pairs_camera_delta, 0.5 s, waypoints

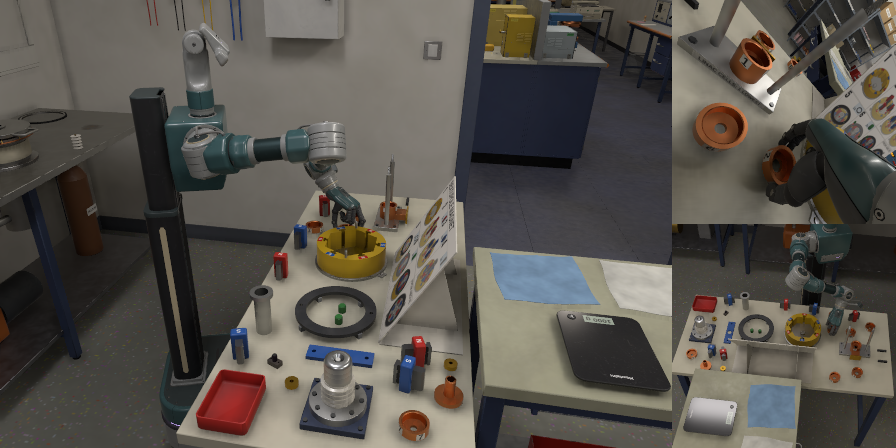R 35 14 1681, -5 96 29, 94 15 -31, 56, tips 15 10 125, 24 80 125, 6 81 126, -10 40 66, -22 39 60. Base. Camera 1601, 0 -89 -46

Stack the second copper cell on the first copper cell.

position x=+0 y=+0 z=+0 grip=-18 thumb thumb_x=+1 thumb_y=+16 thumb_z=-2 index index_x=-1 index_y=-9 index_z=-1 middle middle_x=+0 middle_y=-8 middle_z=-2 ring ring_x=+0 ring_y=+0 ring_z=-3 little little_x=+1 little_y=+0 little_z=-3 | base forward=+0 left=+0 turn_left=+0.0
